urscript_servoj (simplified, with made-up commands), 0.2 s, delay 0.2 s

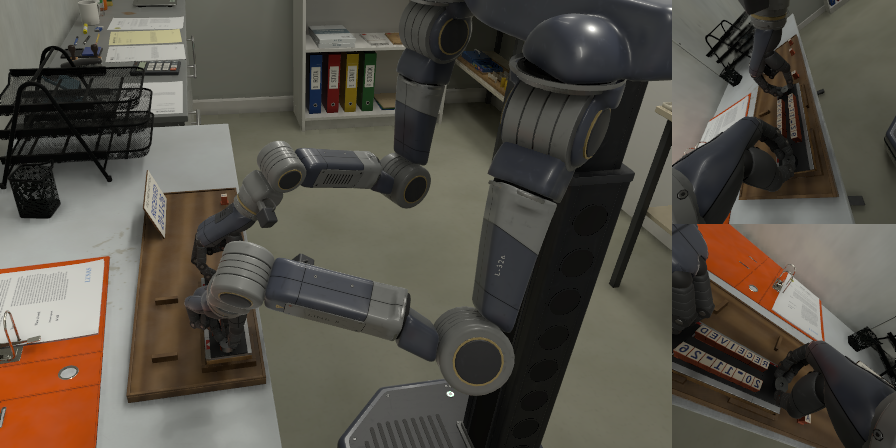R joints -18 11 -6 96 -16 -74 28, 490 -79 797, 0 0 -100, 100 -8 0, 15, tips 12 32 124, 25 61 125, 5 63 125, -10 41 59, -21 40 53. L joints 37 31 -53 83 54 -78 -53, 486 101 803, 1 0 -100, -34 94 0, 9, tips 18 -37 123, 23 -59 124, 6 -62 125, -10 -40 59, -21 -40 53. Torso joints 576. Base. Camera 481 807 1461, -19 -82 -54, -98 20 4
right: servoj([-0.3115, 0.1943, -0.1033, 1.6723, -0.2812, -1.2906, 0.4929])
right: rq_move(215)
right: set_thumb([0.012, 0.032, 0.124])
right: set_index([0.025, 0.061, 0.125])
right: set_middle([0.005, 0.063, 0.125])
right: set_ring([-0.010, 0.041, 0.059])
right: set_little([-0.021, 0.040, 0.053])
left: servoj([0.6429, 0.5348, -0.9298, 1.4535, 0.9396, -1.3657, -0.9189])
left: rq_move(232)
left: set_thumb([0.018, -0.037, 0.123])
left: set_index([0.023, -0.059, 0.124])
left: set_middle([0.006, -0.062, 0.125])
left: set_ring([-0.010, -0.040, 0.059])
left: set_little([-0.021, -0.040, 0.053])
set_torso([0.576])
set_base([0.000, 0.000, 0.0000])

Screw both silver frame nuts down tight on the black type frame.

right: servoj([-0.3209, 0.2021, -0.1057, 1.6694, -0.3075, -1.3102, 0.5375])
right: rq_move(254)
right: set_thumb([0.021, 0.062, 0.111])
right: set_index([0.022, 0.047, 0.119])
right: set_middle([0.005, 0.047, 0.118])
right: set_ring([-0.011, 0.042, 0.056])
right: set_little([-0.021, 0.040, 0.052])
left: servoj([0.6341, 0.5487, -0.9307, 1.4270, 0.9650, -1.3791, -0.9614])
left: rq_move(254)
left: set_thumb([0.018, -0.058, 0.113])
left: set_index([0.021, -0.050, 0.121])
left: set_middle([0.005, -0.049, 0.119])
left: set_ring([-0.010, -0.041, 0.057])
left: set_little([-0.021, -0.041, 0.052])
set_base([0.000, 0.000, -0.0002])
